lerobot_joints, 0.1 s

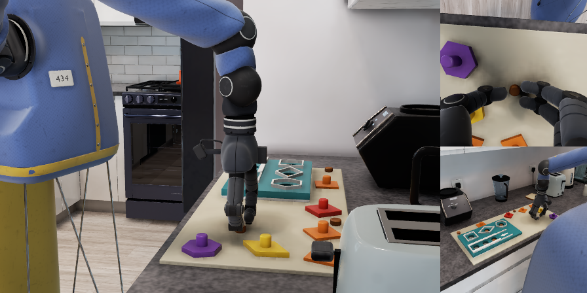R joints 117 36 -125 109 -66 14 52, 741 -214 22, 1 0 -100, -31 95 -1, 22, tips 0 -23 159, 15 21 160, -15 21 160. Torso joints 655. Camera 1178 -1111 370, -46 87 -19, 88 47 0
{"j1.pos": 116.9, "j2.pos": 35.6, "j3.pos": -125.1, "j4.pos": 109.0, "j5.pos": -65.7, "j6.pos": 13.7, "j7.pos": 51.7, "grip.pos": 14, "thumb_x.pos": 0.0, "thumb_y.pos": -22.8, "thumb_z.pos": 158.6, "index_x.pos": 15.2, "index_y.pos": 21.4, "index_z.pos": 160.4, "middle_x.pos": -15.2, "middle_y.pos": 21.4, "middle_z.pos": 160.2, "t1.pos": 655.2}

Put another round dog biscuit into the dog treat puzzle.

{"j1.pos": 116.5, "j2.pos": 35.6, "j3.pos": -125.1, "j4.pos": 109.2, "j5.pos": -65.5, "j6.pos": 13.2, "j7.pos": 51.9, "grip.pos": 14, "thumb_x.pos": 0.0, "thumb_y.pos": -23.4, "thumb_z.pos": 158.5, "index_x.pos": 15.2, "index_y.pos": 21.2, "index_z.pos": 160.3, "middle_x.pos": -15.2, "middle_y.pos": 21.5, "middle_z.pos": 160.2, "t1.pos": 655.3}
